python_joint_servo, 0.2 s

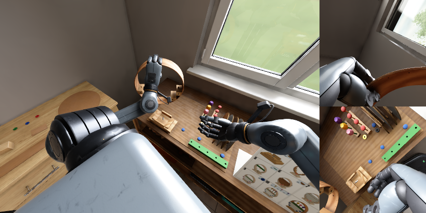R joints 47 45 -49 115 -98 64 -42, 401 106 351, -17 96 -24, 26 -20 -95, 26, tips 17 27 123, 25 68 125, 6 69 124, -15 70 121. L joints -33 39 5 130 -91 -57 109, 431 425 478, 75 66 -5, -6 0 -100, 0, tips 17 -39 123, 24 -54 124, 6 -53 124, -13 -50 120. Torso joints 735. Base. Head 48 51. Camera 102 57 744, 42 46 -78, 74 -67 0
right.servo_j([0.822, 0.792, -0.857, 2.001, -1.718, 1.124, -0.728])
right.gripper.move(0.026)
right.move_thumb(0.017, 0.027, 0.123)
right.move_index(0.025, 0.068, 0.125)
right.move_middle(0.006, 0.069, 0.124)
right.move_ring(-0.015, 0.070, 0.121)
left.servo_j([-0.571, 0.689, 0.086, 2.267, -1.595, -0.997, 1.901])
left.gripper.move(0.000)
left.move_thumb(0.017, -0.039, 0.123)
left.move_index(0.024, -0.054, 0.124)
left.move_middle(0.006, -0.053, 0.124)
left.move_ring(-0.013, -0.050, 0.120)
torso.move(0.735)
base.move(0.000, 0.000, 0.000)
head.move(0.831, 0.892)

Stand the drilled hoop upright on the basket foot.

right.servo_j([0.686, 0.758, -0.865, 2.008, -1.750, 0.979, -0.613])
right.gripper.move(0.030)
right.move_thumb(0.017, 0.024, 0.124)
right.move_index(0.025, 0.070, 0.125)
right.move_middle(0.006, 0.070, 0.125)
left.servo_j([-0.632, 0.730, 0.083, 2.253, -1.652, -0.987, 2.032])
left.move_thumb(0.023, -0.077, 0.100)
left.move_index(0.022, -0.030, 0.111)
left.move_middle(0.006, -0.042, 0.118)
left.move_ring(-0.013, -0.046, 0.118)
